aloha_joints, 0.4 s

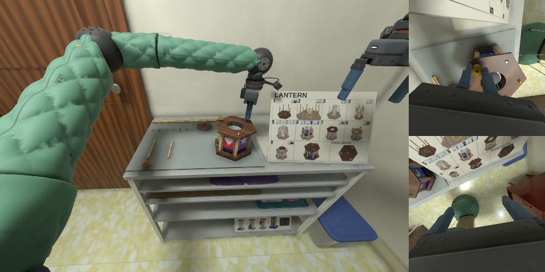R joints 129 67 -96 120 -62 107 -124, 561 -356 320, 0 0 -100, 0 -100 0, 110. L joints 113 20 -100 99 111 -84 154, 711 -90 166, 0 0 -100, -98 22 0, 24. Torso joints 451. Base. Camera 148 10 446, 80 14 -59, 16 -99 0
[1.970, 0.343, -1.754, 1.735, 1.931, -1.469, 2.692, 0.22, 2.244, 1.173, -1.682, 2.098, -1.085, 1.872, -2.156, 1.00, 0.451, 0.000, 0.000, 0.000]

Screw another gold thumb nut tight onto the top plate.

[1.966, 0.343, -1.756, 1.737, 1.926, -1.466, 2.693, 0.19, 2.244, 1.173, -1.682, 2.098, -1.085, 1.872, -2.156, 1.00, 0.451, 0.000, 0.000, 0.000]
